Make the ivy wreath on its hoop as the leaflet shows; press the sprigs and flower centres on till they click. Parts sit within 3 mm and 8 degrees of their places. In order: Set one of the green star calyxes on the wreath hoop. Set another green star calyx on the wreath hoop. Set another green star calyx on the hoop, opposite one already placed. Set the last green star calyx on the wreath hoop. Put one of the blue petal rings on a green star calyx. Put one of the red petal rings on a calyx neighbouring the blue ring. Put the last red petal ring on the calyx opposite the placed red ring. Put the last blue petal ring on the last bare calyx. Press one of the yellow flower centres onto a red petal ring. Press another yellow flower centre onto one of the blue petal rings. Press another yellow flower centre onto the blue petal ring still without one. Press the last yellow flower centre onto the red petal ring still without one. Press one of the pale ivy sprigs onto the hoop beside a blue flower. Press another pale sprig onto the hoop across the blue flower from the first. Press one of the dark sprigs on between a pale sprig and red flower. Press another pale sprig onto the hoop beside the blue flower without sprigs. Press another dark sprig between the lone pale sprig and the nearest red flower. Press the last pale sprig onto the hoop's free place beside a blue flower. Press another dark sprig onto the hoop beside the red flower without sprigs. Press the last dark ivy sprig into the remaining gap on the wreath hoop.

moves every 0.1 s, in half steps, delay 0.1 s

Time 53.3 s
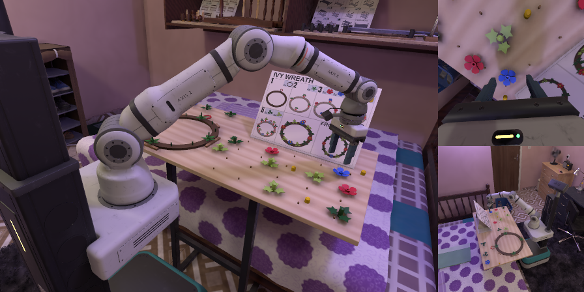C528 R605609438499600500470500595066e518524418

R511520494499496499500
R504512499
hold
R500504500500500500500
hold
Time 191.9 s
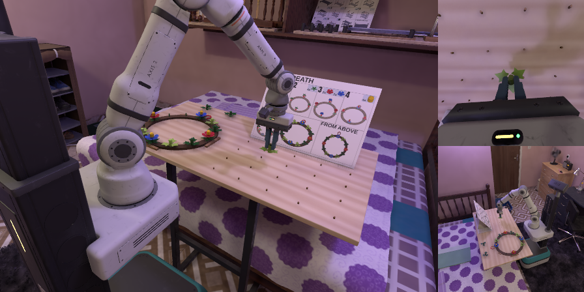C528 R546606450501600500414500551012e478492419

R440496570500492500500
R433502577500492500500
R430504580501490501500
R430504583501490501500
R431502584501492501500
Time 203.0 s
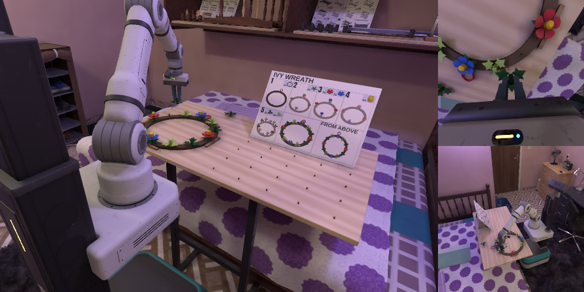C528 R447604554501600509401500513012e442506466

R462516470499488501500
R475518480499490501500
R486516489
R496512496500498500500
R499508499
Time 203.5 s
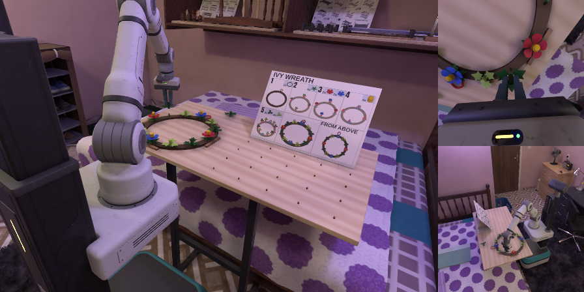C528 R440607547500600509400500505012e438502462

hold
hold
hold
R500516500
R500528500
R499528501
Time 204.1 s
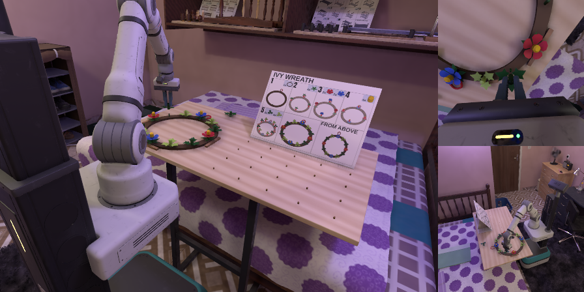C528 R440609547500600509400500504012e438503463

R500522500
R500520500
R500520500
R500522500
R500532500
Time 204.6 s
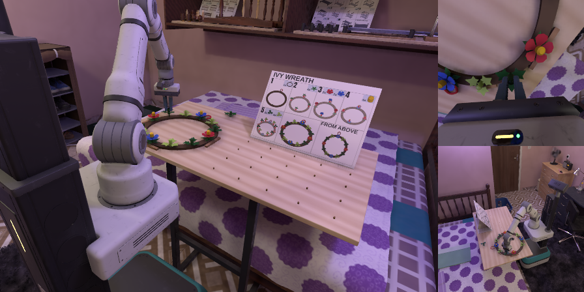C528 R440614547500600509400500504012e438505465

R499538501
R500526500
R499530501
R499534501
R499524501
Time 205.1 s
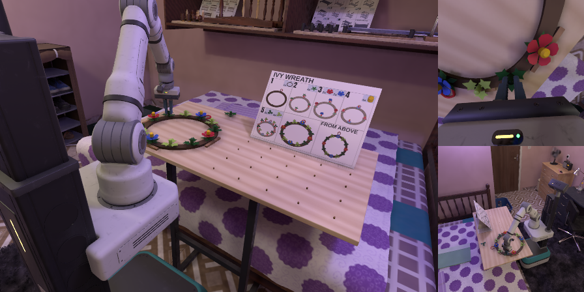C528 R440618547500600510400500504012e438506467

R500510500
R500506500
hold
hold
R500502500500500500500
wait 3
R500502500500500500514
hold
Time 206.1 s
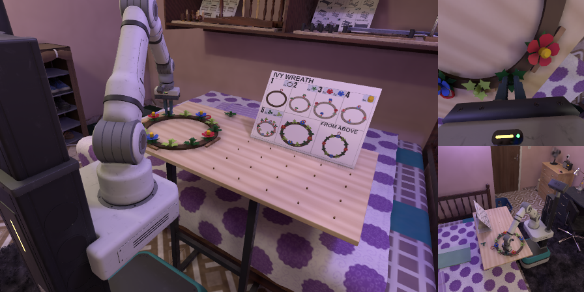C528 R440618547500600509400500504012e438506467

hold
hold
hold
hold
R500496500
R500474500
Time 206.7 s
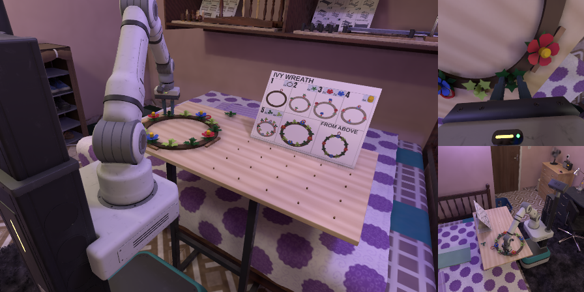C528 R440618547500600509400500504026e438506466

R503456500500502500500
R508454500500506500500
R521466504497512500500
R541482507497520500500
R561498510497524500500
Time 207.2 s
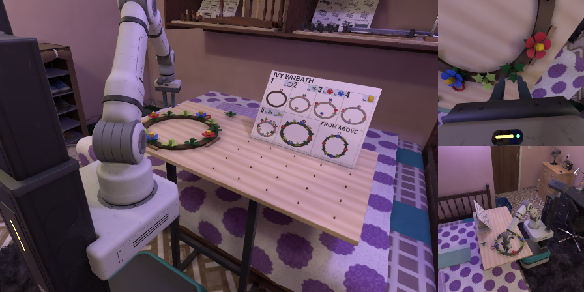C528 R442609548501600509400500509026e439503463

R579502515497526500500
R590502518497526500500
R596502518497526500500
R599502518499526501500
R600502519499526501500
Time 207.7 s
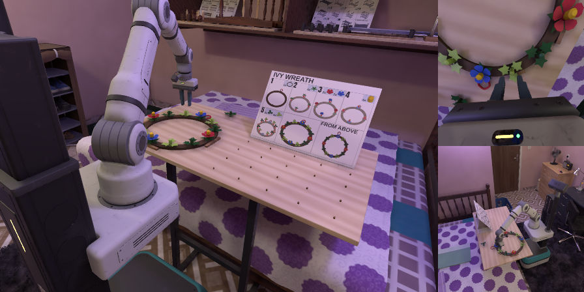C528 R463608552502600505405500532026e449507467

R600500519497524500500
R599500518497524500500
R599500518499526501500
R600502519499526501500
R597502519497526500500
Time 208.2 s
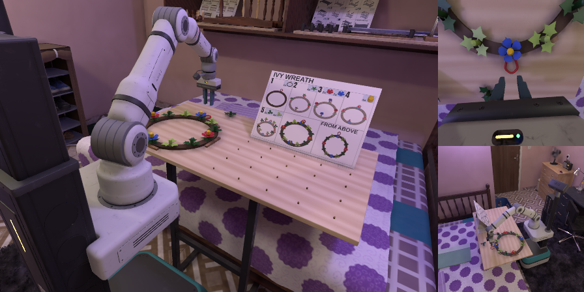C528 R491607557501600503416500554026e462517473

R589502516499526499500
R578504513500526500500
R561508510499526501500
R541514507499522501500
R521514504500516500500
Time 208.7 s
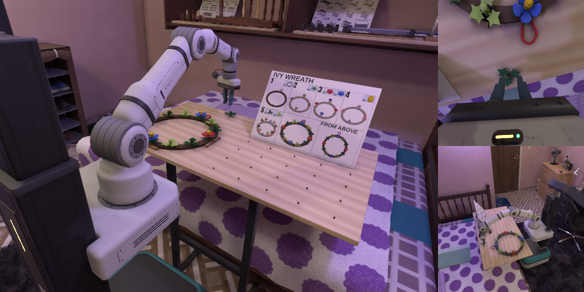C528 R513608561501600500432500573026e474531478

R511512503500510500500
hold
hold
R499502499
hold
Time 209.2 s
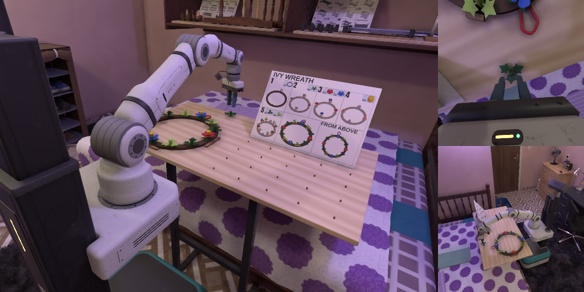C528 R517610562500600500438500579026e476535480

hold
hold
R500518500
R500536500
R499544501
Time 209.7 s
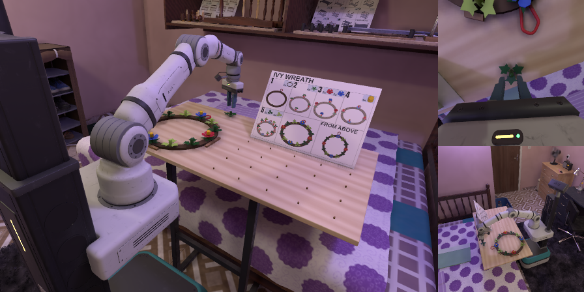C528 R516613562500600500438500578026e476535480

R499540499
R499532499
R500520500
hold
R500502500
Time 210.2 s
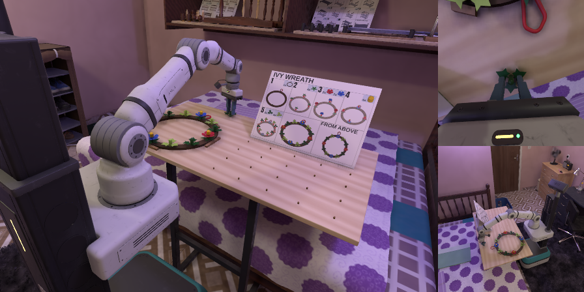C528 R516621562500600500438500578026e477538481

R500502500500500500474
hold
hold
hold
hold
hold
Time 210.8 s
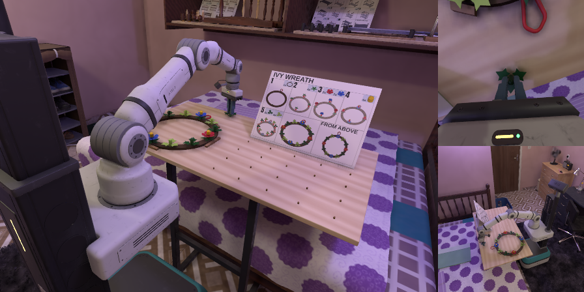C528 R516621562500600500438500578012e477538481

hold
hold
R499480499
R499458499
R493442496500496500500
R485440490500490500500
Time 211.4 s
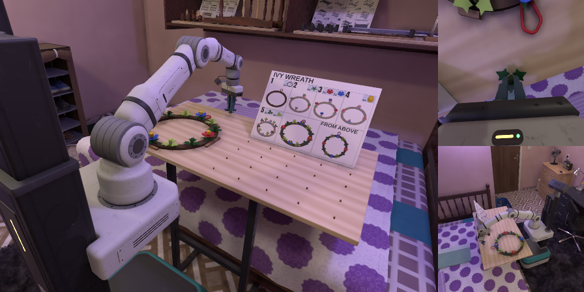C528 R516614562500600500438500578011e477536481

R465448481500484500500
R448464473500480500500
R431484467500478500500
R420496461499478501500
R411500455499478501500
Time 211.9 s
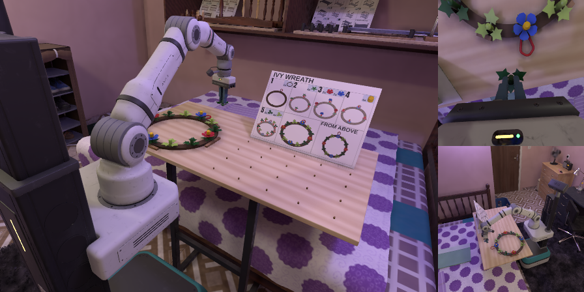C528 R503604556501600500425500567011e469522474

R407502454500478500500
R406502453500478500500
R406502453499478501500
R407502454499478501500
R407502454499478501500
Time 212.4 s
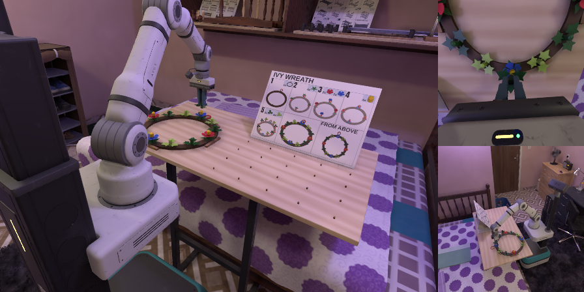C528 R478604543500600500413500550011e456506463

R406502453500478500500
R406502453500478500500
R406502455499478501500
R407504457499478501500
R407504454499478501500
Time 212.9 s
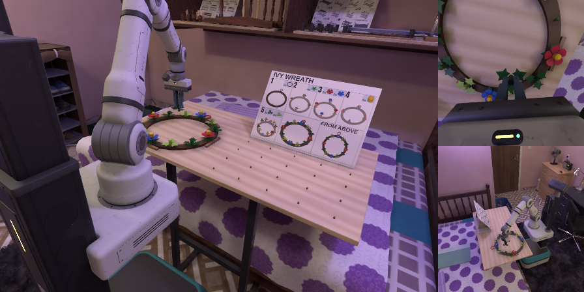C528 R452604531501600500405501530011e444497453

R407502454500478500500
R408502455500478500500
R413502457499478501500
R423506461499478501500
R434510467500480503500
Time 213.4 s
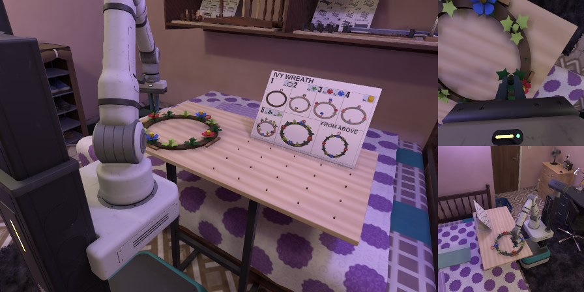C528 R428604519501600500400501510011e434491444

R452514477500482503500
R469514486500484500500
R483514491500490500500
R492512497500494500500
R499508499
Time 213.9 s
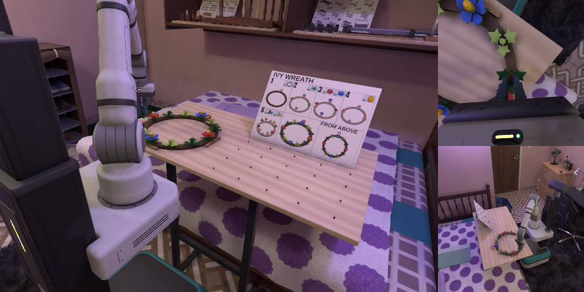C528 R418607514500600500400500496011e430491442

hold
hold
hold
R499514501
R497526500
R499528501
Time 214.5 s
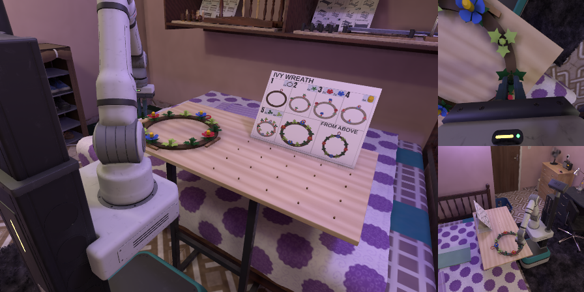C528 R418609514500600500400500495011e430491443

R500522500
R500520500
R500522500
R500524500
R500528500
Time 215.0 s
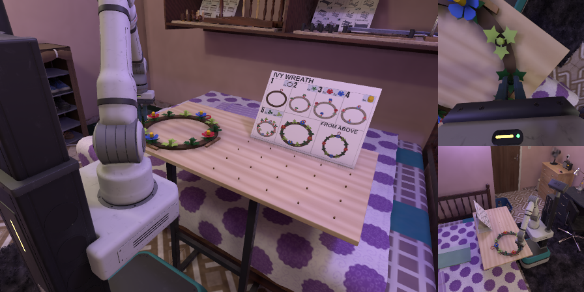C528 R417614514500600500400500495011e429493447

R500526500
R500526500
R500532500
R500534500
R500520500
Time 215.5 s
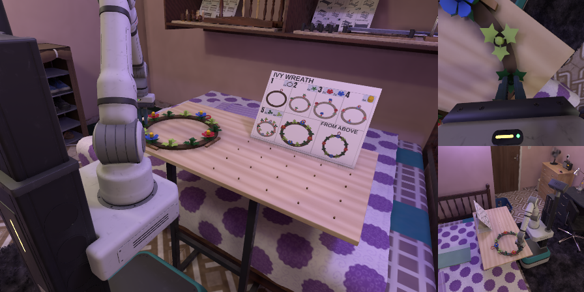C528 R417618514500600501400500495012e429494449

R499506499
R499504499
hold
R500502500
hold
R500502500500500500514
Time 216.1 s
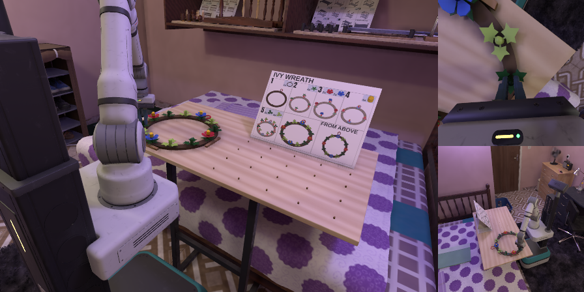C528 R417619514500600500400500495011e429494449

hold
hold
hold
R499500499
R499480499
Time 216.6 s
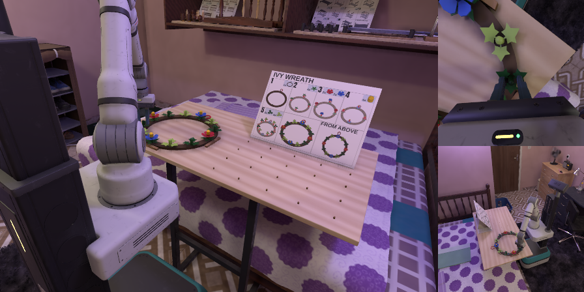C528 R417618514500600500400500495025e429494449

R500458497
R503448492
R504448482500500500524
R506450463
R509450444
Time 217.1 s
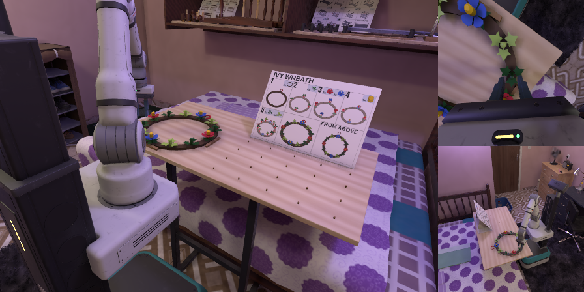C528 R418606511500600501400500495032e430490441

R512446427
R513444420
R513452431
R509464449
R506478469
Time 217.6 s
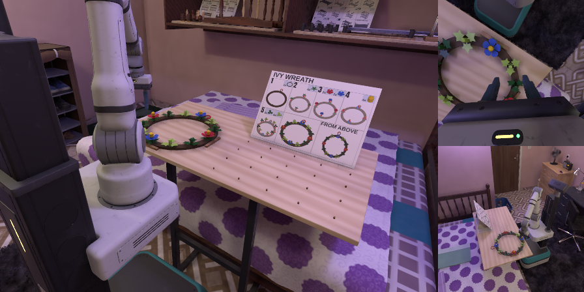C528 R421592492500600501400500495049e434483417

R504490482
R501498493
hold
hold
hold
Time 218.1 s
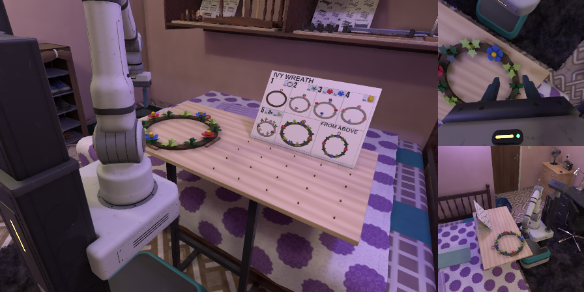C528 R422589489500600501400500495049e435482411

hold
hold
hold
hold
R500502500
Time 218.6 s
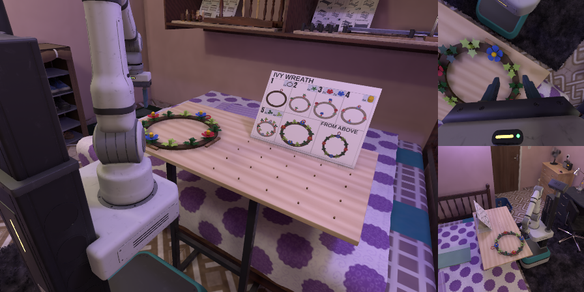C528 R422589489500600500400500495049e435482411

done
